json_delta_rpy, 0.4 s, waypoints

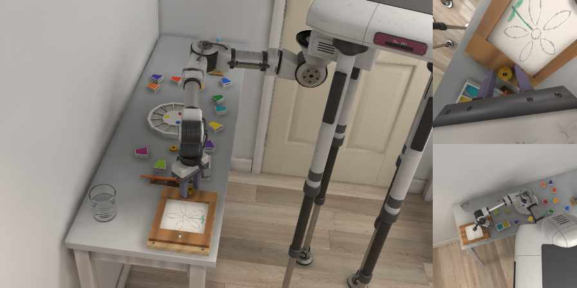R 429 485 48, 0 -1 -100, 30 95 -1, 41. Base. Camera -74 1442 1099, 32 -71 -63, -89 -44 5

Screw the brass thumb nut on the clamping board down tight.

{"arm": {"position": {"x": 0.2, "y": -0.2, "z": 0.1}, "rotation": {"roll": 0.0, "pitch": -0.1, "yaw": 34.4}, "grip": 0.01}, "base": {"forward": 0.0, "left": -0.2, "turn_left": 0.0}}
